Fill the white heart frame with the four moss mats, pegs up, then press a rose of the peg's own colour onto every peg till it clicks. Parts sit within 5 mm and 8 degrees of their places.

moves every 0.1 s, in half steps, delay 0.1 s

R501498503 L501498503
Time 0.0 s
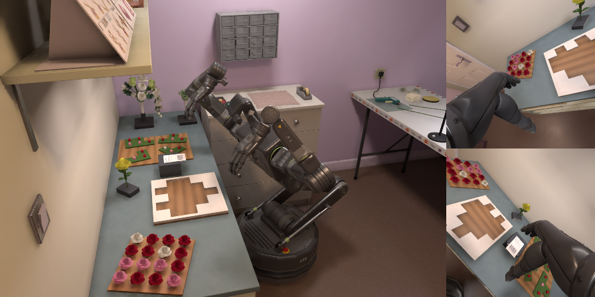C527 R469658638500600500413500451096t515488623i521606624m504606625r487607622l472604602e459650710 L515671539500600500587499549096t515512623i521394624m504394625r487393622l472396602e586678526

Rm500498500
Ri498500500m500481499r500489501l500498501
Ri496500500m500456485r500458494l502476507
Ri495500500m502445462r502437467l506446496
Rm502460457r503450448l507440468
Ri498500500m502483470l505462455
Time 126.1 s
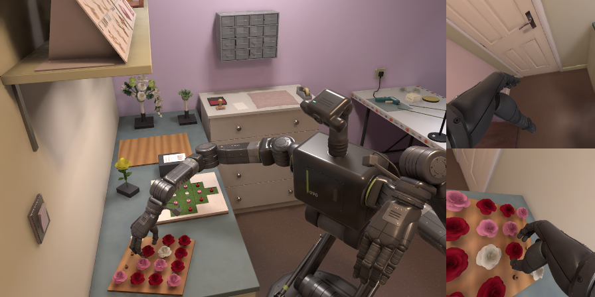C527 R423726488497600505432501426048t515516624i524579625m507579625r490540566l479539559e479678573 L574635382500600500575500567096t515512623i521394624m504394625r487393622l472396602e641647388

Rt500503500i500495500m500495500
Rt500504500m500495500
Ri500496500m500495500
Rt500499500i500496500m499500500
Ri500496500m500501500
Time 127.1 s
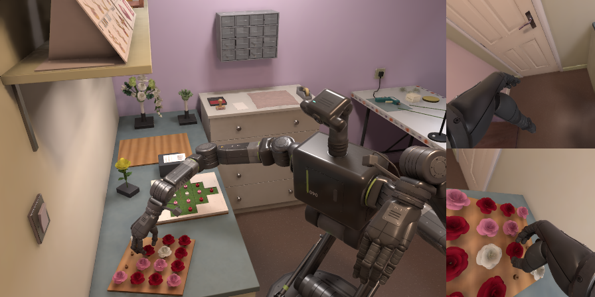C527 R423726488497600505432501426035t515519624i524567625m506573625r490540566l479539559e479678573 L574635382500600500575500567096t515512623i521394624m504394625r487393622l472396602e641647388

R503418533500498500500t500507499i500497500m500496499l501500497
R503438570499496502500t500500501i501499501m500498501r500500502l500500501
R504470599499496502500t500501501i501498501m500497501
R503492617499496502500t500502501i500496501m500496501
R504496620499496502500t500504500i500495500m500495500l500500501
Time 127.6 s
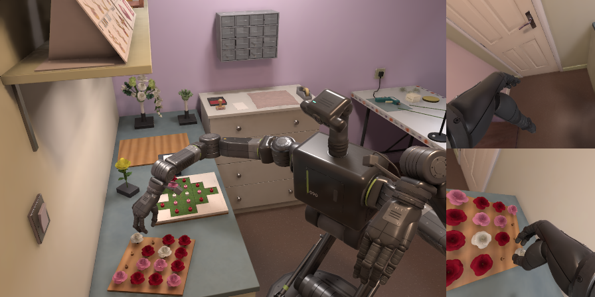C527 R424712503495600504434500425024t515526624i524564626m506567626r490540566l479539559e482672584 L574635382500600500575500567096t515512623i521394624m504394625r487393622l472396602e641647388

R505498618500496500500t500505500i500494500m500494500
R506498616500496500500t500505500i500493500m500494500
R505498614499496502500t500504500i500494500m500494500
R504498616t500504500i500493500m500494500
R505496618500496500500t500505500i500495499m500494499
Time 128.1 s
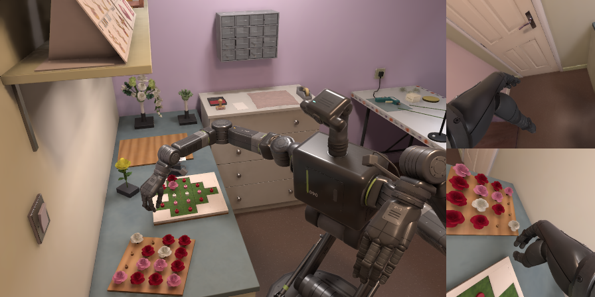C527 R425712532494600503437498423008t515533624i524555626m506558626r490540566l479539560e494665605 L574635382500600500575500567096t515512623i521394624m504394625r487393622l472396602e641647388

R504500616500496500500t500505500m500494500
R505512609499496502500t500505500m500495500
R504526595t500505500m500497500
R502540560502498501500t500505500
R502544526502498501500t500503499i499499500m500498499
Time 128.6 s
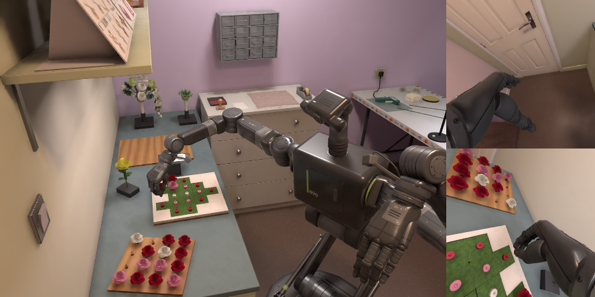C527 R426715557493600502438497421000t515539625i524551625m506551626r490540566l479539560e507657617 L574635383500600500575500567096t515512623i521394624m504394625r487393622l472396602e641647388

R502530505t500508497i499495499m499496498r500500498l500501498
Rt501511496i498494498m499494497r500500497l501500497
Rt500504499i499498499m500498499l501501497
Rr500500497l501500498
Rr500500497l500501498
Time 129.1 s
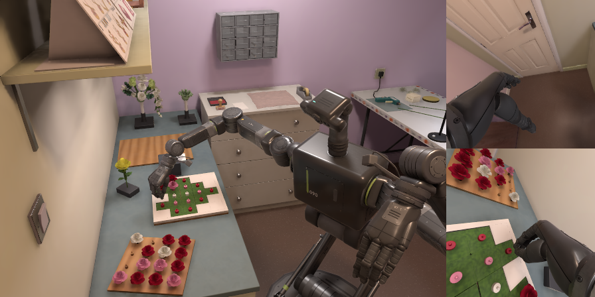C527 R426721561492600503439498421000t515541624i523550625m506550625r491540563l479540557e508657617 L574635382500600500575500567096t515512623i521394624m504394625r487393622l472396602e641647388

hold
R502496496r499501498
hold
R502496496
hold
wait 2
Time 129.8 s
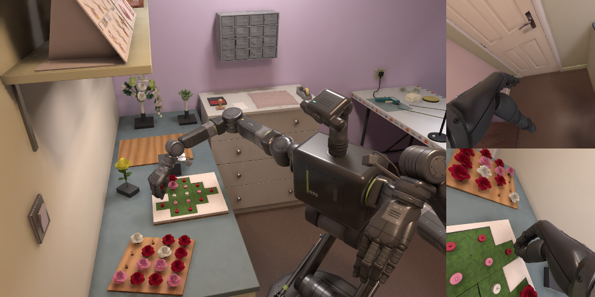C527 R426721560492600503439498421000t515541624i523551625m507550625r490541560l479540555e508657617 L574635382500600500575500567096t515512623i521394624m504394625r487393622l472396602e641647388

R501480498t500502499i500499500m500500499
R501462489t500493500i501508501m500509501r500500502l500500501
R500450462498504499500t500480501i504524502m500517501l500500502
R502456428499506497500t500473501i502528500m500525501r500500502
R500472402497506496500t500479500i499520499m500520500r500500502l500500502
R499488388497508496500i498509498m500514499r500500502
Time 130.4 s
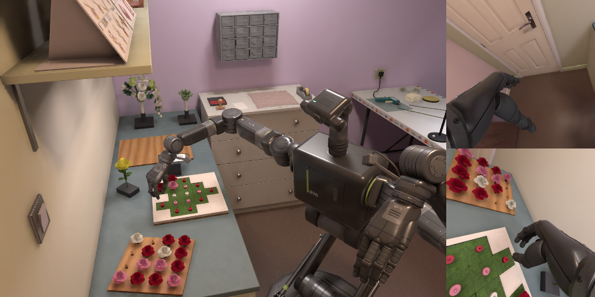C527 R425713553493600503437498422030t515524625i526571627m507567626r490541562l478540556e506658616 L574635383500600500575500567096t515512623i521394624m504394625r487393622l472396602e641647388

R498496381497508496500r500500502l500500502
R498498381498508499500r500500502
R500498382498508499500e444532431
R501496383497508496500r500499501l501499501e447526426
R500494382497508496500
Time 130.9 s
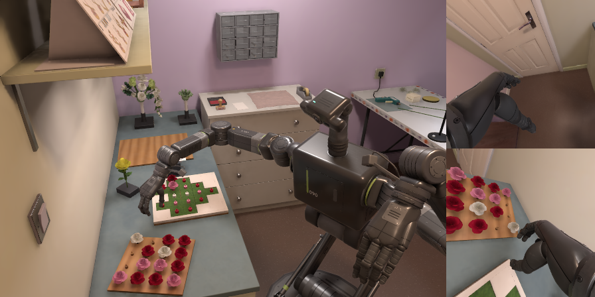C527 R424712525496600501432498426052t515513625i524580625m507581625r490541565l478540559e492667602 L574635382500600500575500567096t515512623i521394624m504394625r487393622l472396602e641647388

R500498385499508497500
R500500385498508499500
R499504391498508499500
R500518420498506499500
R501530451498504499500
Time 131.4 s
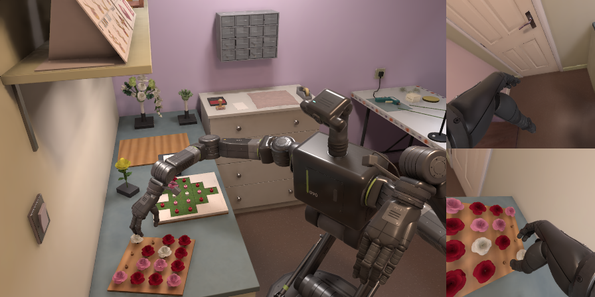C527 R424712495499600500427499431052t515513625i524580625m507581625r490540566l479539560e480673580 L574635382500600500575500567096t515512623i521394624m504394625r487393622l472396602e641647388

R501524480
hold
R501498503
hold
hold
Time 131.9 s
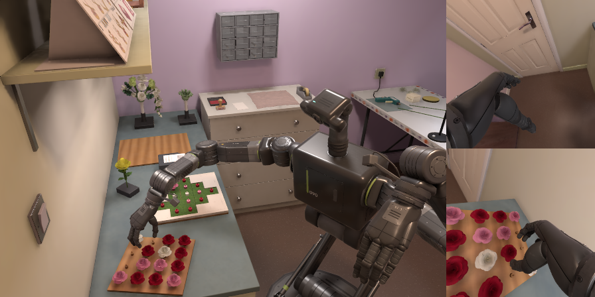C527 R423717489500600499426499433052t515513625i524580625m507581625r490540566l479539560e479675575 L574635382500600500575500567096t515512623i521394624m504394625r487393622l472396602e641647388

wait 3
R501496503
hold
hold
R502498501
hold
R503506499501500498500
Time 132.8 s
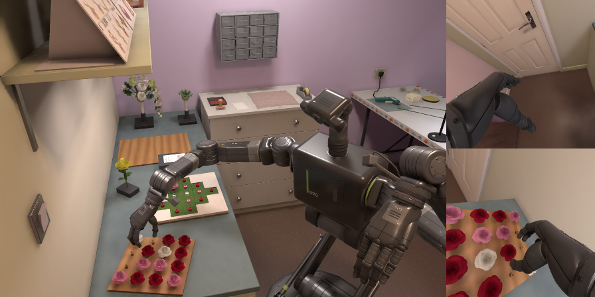C527 R423717489500600499426499433052t515513625i524580625m507581625r490540566l479539560e479675575 L574635382500600500575500567096t515512623i521394624m504394625r487393622l472396602e641647388

R502522496
R502538496501500498500
R501546498501500498500
R503542499t500505500i500495500m500495500
R503530499
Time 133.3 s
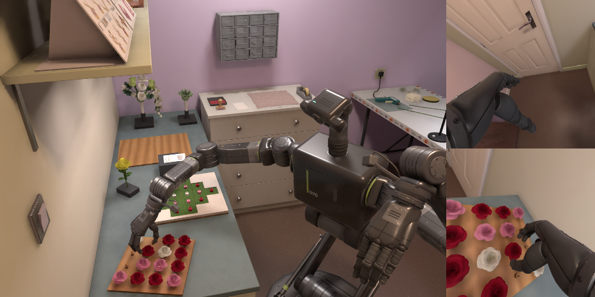C527 R423725488501600500426501433052t515513625i524580625m507581625r490540566l479539560e479678574 L574635382500600500575500567096t515512623i521394624m504394625r487393622l472396602e641647388

R504516502t500505500i500495500m500495500e499500497
R502504501t500505500i500496500m500495500
Ri500496500m500495500
Rt500505499i500496500m500495500
Rt500500499i500496500m499500500
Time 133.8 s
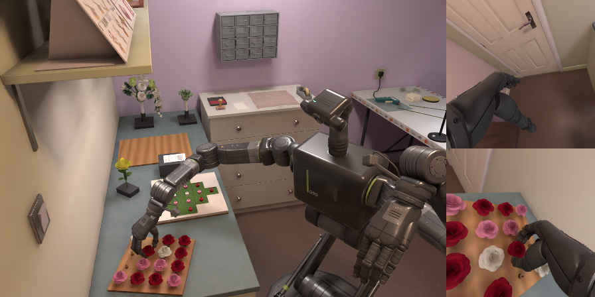C527 R424728488501600500426501432038t515520625i524572625m507573625r490540566l479539560e479678574 L574635382500600500575500567096t515512623i521394624m504394625r487393622l472396602e641646388

Ri500496501m500501500
Ri500496500
R502494501t500502500i499500500m500498500
R502480501t500507500i499498499m500496499r500500498l500500499
R501460503t500506500r500500497l500500497
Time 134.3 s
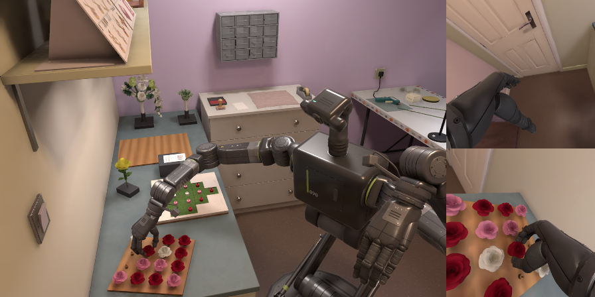C527 R424728488501600500426501432037t515519624i524569626m506573626r490540566l479539560e479678574 L574635382500600500575500567096t515512623i521394624m504394625r487393622l472396602e641646388

R501432512500498500500t500505499r500500497
R504416527t500506499i500497499m500496499r500500497l501501497
R504432561501494503500t500506499i500496499m500496499r500500497l501501498
R504464595499494502500t500501501i500497501m500497501r500500504l500499503
R503490617499492502500t500500501m500497501l500499504
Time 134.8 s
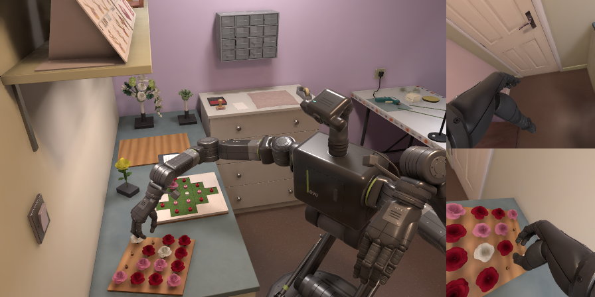C527 R424713496500600500428500431022t515529623i523564624m506567624r490540561l479540555e480673579 L574635382500600500575500567096t515512623i521394624m504394625r487393622l472396602e641646388

R502494619499492502500t500501501i500498501m500497501
R505498618499492502500t500503500i500495500m500495500
R504498616499492502500t500504500i500494500m500495500
R504498616499492502500t500504500i500494500m500495500
R504498616500494500500t500504500i500494500m500495500
